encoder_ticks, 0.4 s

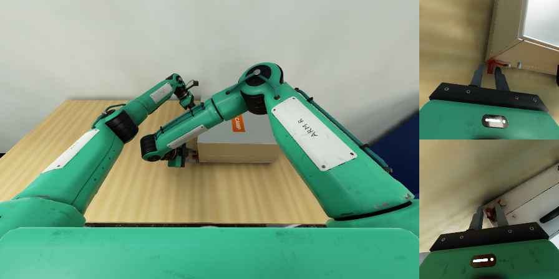R joints 97 -15 -118 91 84 -98 22, 478 78 42, 34 -54 -77, 91 -1 41, 28. L joints 74 10 -70 35 -80 82 -69, 782 73 40, -12 -53 -84, -99 0 14, 28. Torso joints 590. Base. Head 0 50. Camera 133 2 576, 64 0 -77, 0 -100 0
3150,1878,703,3079,3007,934,2303,28,2893,2167,1249,2442,1141,2980,1260,28,590,0,0,2048,2049,2618

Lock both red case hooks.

3149,1876,702,3075,3007,933,2300,19,2893,2172,1249,2450,1142,2982,1264,19,590,0,0,2048,2049,2618
